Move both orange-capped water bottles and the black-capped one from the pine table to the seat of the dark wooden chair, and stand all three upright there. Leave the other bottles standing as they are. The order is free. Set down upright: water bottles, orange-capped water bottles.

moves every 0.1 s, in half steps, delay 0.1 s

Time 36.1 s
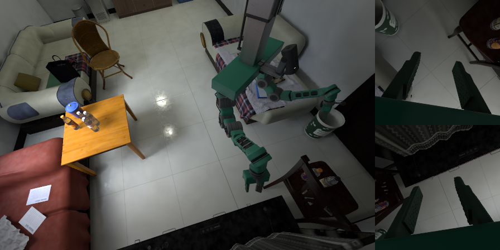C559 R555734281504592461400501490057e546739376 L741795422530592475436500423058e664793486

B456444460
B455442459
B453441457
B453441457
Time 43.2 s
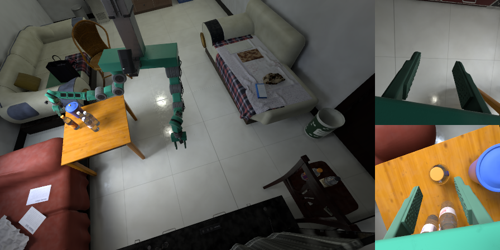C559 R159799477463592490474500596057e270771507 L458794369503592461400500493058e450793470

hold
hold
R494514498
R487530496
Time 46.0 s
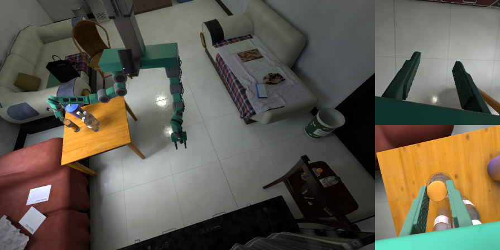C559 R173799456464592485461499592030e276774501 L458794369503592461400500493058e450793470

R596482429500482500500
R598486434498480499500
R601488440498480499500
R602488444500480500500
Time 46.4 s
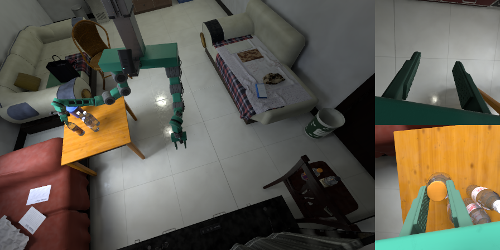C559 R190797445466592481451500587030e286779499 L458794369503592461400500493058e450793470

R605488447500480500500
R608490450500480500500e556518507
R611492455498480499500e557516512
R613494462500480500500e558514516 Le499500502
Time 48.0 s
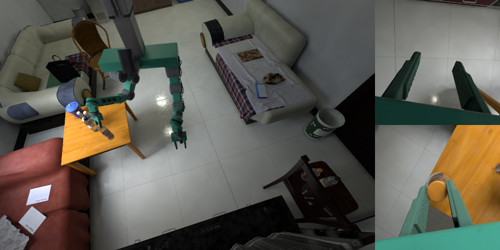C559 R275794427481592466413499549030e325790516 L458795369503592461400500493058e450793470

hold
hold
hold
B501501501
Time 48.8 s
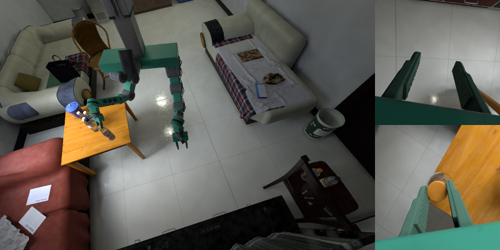C559 R279794424482592466411499546030e326790514 L462795369504592461400500491058e452793469

B523512530
B527515536
B531517542
B535520547
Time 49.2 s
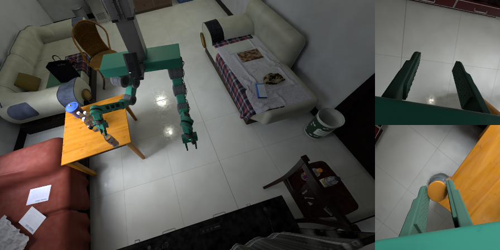C559 R295794404485592464407499537030e332790500 L482795366508592461402500481058e461793466

B539522552
B543524557
B546526562
B549528566
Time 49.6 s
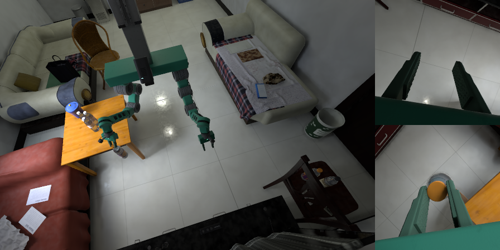C559 R320794378490592463403499525030e345790476 L511795366513592463405500468058e478793461

B552531570
B554532573
B556533576
B559535580
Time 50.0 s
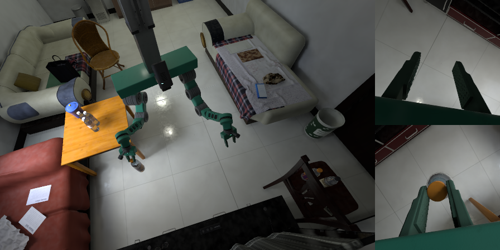C559 R371794342499592461400499502030e369790447 L559794375521592467415500447058e502793460

B561537582
B563538585
B564538587
B564538587
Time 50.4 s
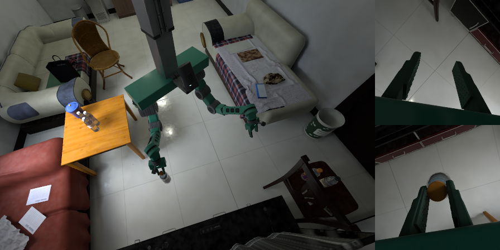C559 R424794321507592462402499480030e404790421 L601795392527592472428500431058e530793465

B565539588
B564539587
B565540589
B564539588
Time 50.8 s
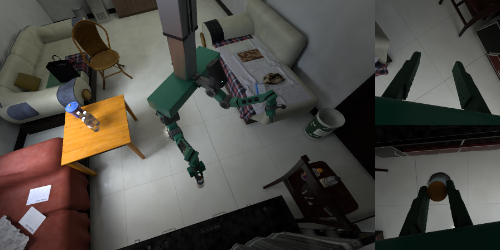C559 R501794310518592466412499453030e447790402 L649795430534592481451500413058e558793477

B563538586
B562538584
B561537582
B559535580
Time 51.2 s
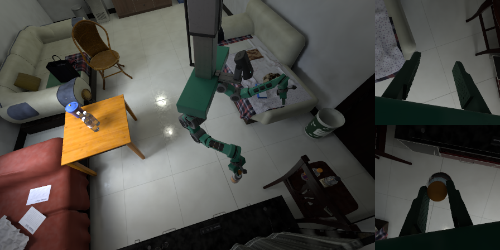C559 R568794320526592471426499432030e494790395 L682795473538592490475500403058e582793496

B557534578
B556533575
B553531571
B550528567
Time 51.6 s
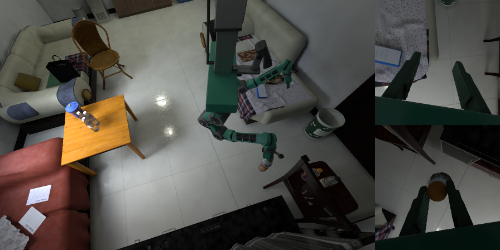C559 R625794343532592478444500417030e536790399 L701794518539592499497500400058e598793517

B547527564
B544525559
B540523554
B536520548
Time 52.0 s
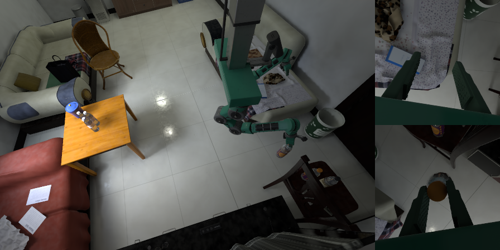C559 R666794370535592484460500409030e569790410 L708794556539592506516500401058e608793537

B532518543
B529515538
B524513532
B520510526
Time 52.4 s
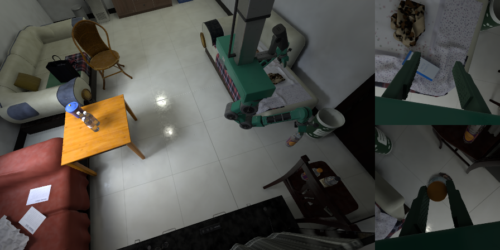C559 R690794393537592489471500404030e590790420 L709794582538592511528500404058e612793552

B516508520
B511505513
B505503507
hold
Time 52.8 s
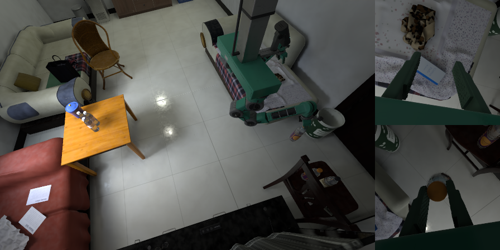C559 R700794403538592491476500403030e600790427 L709794594537592513533500405058e614793560

hold
hold
hold
hold
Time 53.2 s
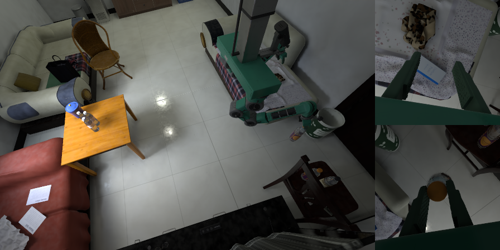C559 R699794403537592491477500403030e600790427 L708795594537592513533500406058e614793560

hold
hold
R517502485500502500500
R537508470500504500500
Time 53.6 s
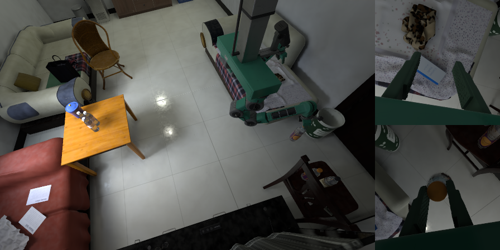C559 R699794403537592491477500403030e600790427 L708795594537592513533500406058e614793560

R554514454500508500500
R564516445499510497500
R572522432498510499500
R574524425498510499500
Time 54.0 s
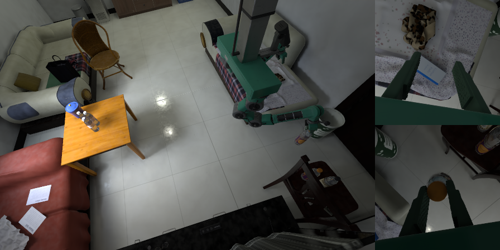C559 R711798394537592489471500404030e609791424 L709794594537592513533500406058e614793560

R574526418500512500500
R573528416499512497500
R569530413499510497500
R566532412498510499500
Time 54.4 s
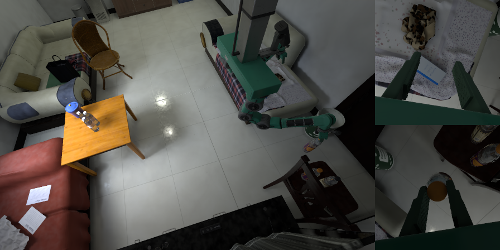C559 R726805378536592486464500407030e623789418 L709794594537592513533500406058e614793560

R562532410500510500500
R560536408498512499500
R557540407499512497500
R552546409499510497500
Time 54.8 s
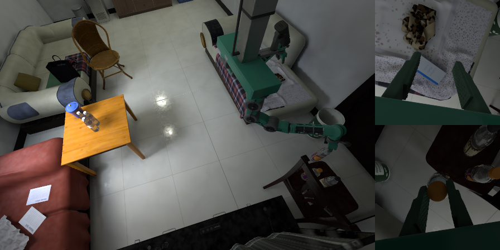C559 R738813359534592483457500410030e635786410 L709794594537592513533500406058e614793560

R546552414499508497500
R540558420498508499500
R531564434500508500500
R521564452500506500500
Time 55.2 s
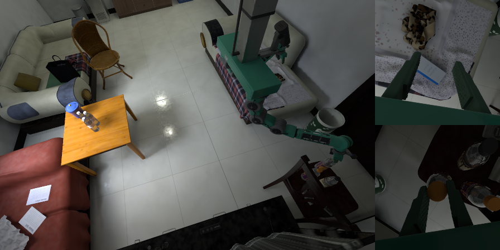C559 R747825343534592481451500413030e643781401 L708795594537592513533500406058e614793560

R512558474
R506548489e503500497
R503532499e500500500
R503516499e499500502
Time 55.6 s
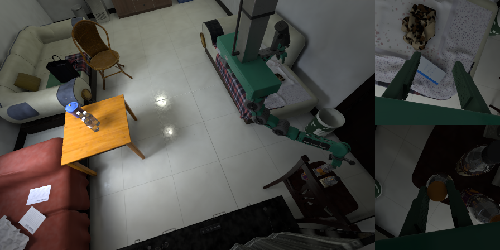C559 R749837338533592481450500414030e647780398 L708794594537592513533500406058e614793560

R503504499e499502502
Re499504502
hold
hold
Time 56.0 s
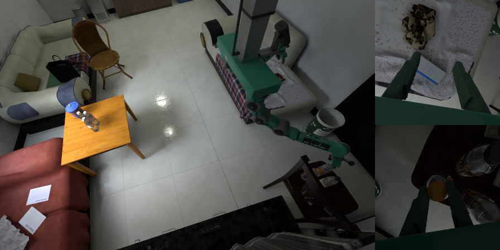C559 R750838338533592481450500414030e647779398 L709795594537592513533500406058e613793560

hold
R500504500500500500527
hold
hold
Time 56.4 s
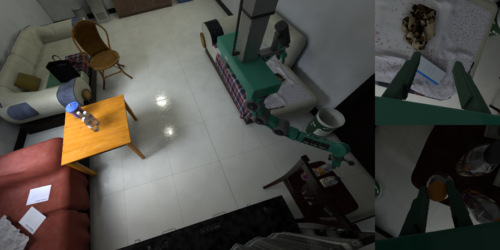C559 R750838338533592481450500414030e647780398 L709794594537592513533500406058e614793560

hold
R500502500
hold
hold
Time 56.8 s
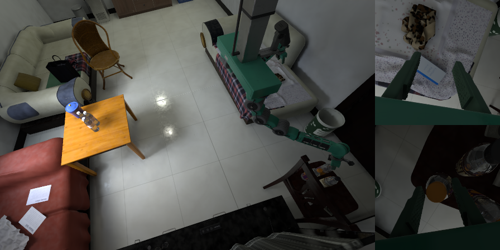C559 R749838338533592481450500414048e647780398 L709795594537592513533500406058e614793560

R500496500
R495488503
R490476505
R484458510
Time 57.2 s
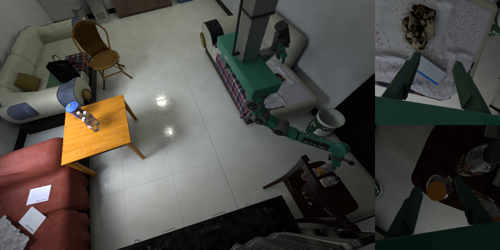C559 R749837338534592480450500413057e646780398 L709794594537592513533500406058e614793560

R479442514
R469428524
R461422532
R456422541500498500500
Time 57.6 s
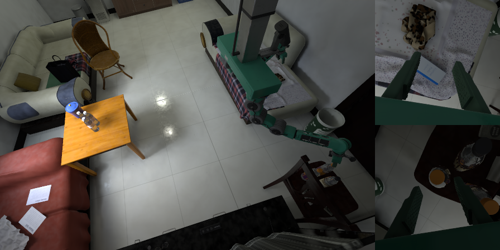C559 R744824342534592480450500414057e642782400 L709794594537592513533500406058e614793560

R453424548500496500500e464504527 Le500502500
R450432553
R449434555501496503500
R450444553501496503500
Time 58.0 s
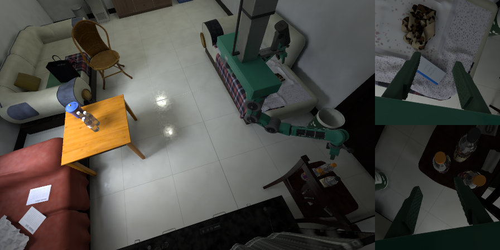C559 R734809352535592481452500413057e635784406 L709794594537592513533500406058e614793560

R455452549500496500500
R462464540
R471474531501498503500
R484486516501498503500
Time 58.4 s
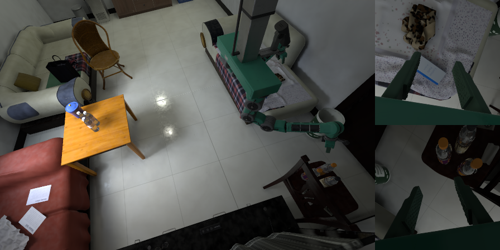C559 R725800361535592481453500412057e629785411 L709794594537592513533500406058e614793560

hold
hold
hold
R500500500
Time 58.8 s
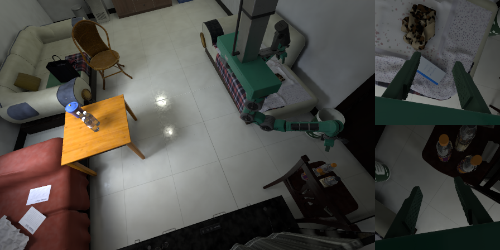C559 R724799362535592482454500411057e628785411 L709794594537592513533500406058e614793560

hold
hold
hold
hold
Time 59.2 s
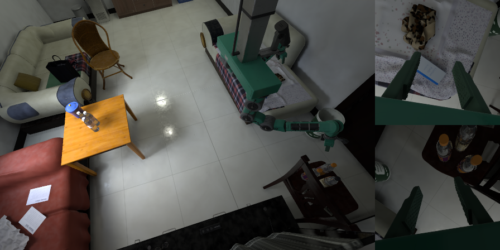C559 R724799362535592482454500411057e628785411 L709794594537592513533500406058e614793560

hold
hold
hold
hold
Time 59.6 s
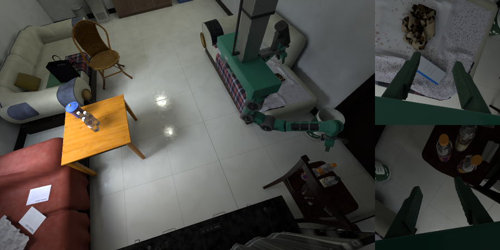C559 R724799362535592482454500411057e628785411 L709794594537592513533500406058e614793560

done
